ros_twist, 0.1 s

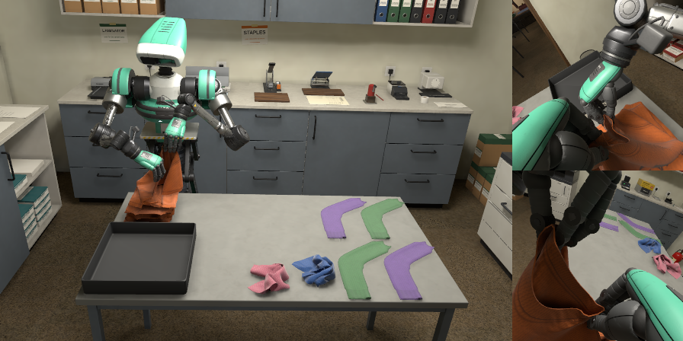R 506 26 187, -28 15 -95, 24 97 8, 0, tips 14 42 125, 23 52 126, 6 50 126, -12 46 122, -28 49 109. L 430 55 274, -8 -24 -97, -99 14 5, 0, tips 14 -40 125, 21 -52 126, 2 -49 126, -13 -47 121, -28 -49 109. Base. Camera 2142 345 1012, -90 5 -44, 4 100 3

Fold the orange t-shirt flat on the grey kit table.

right_twist: {linear: {x: -0.004, y: -0.058, z: 0.045}, angular: {x: -0.06, y: -0.02, z: -0.54}}
right_gripper: {position: 0.000}
right_thumb: {thumb_x: 0.000, thumb_y: 0.000, thumb_z: 0.000}
right_index: {index_x: 0.000, index_y: 0.000, index_z: 0.000}
right_middle: {middle_x: 0.002, middle_y: -0.010, middle_z: 0.001}
right_ring: {ring_x: 0.000, ring_y: 0.000, ring_z: 0.000}
right_little: {little_x: 0.000, little_y: 0.000, little_z: 0.000}
left_twist: {linear: {x: 0.000, y: 0.000, z: 0.000}, angular: {x: 0.00, y: 0.00, z: 0.00}}
left_gripper: {position: 0.000}
left_thumb: {thumb_x: 0.000, thumb_y: 0.000, thumb_z: 0.000}
left_index: {index_x: 0.000, index_y: 0.000, index_z: 0.000}
left_middle: {middle_x: 0.000, middle_y: 0.000, middle_z: 0.000}
left_ring: {ring_x: 0.000, ring_y: 0.000, ring_z: 0.000}
left_little: {little_x: 0.000, little_y: 0.000, little_z: 0.000}
cmd_vel: {linear: {x: 0.000, y: 0.000}, angular: {z: 0.00}}
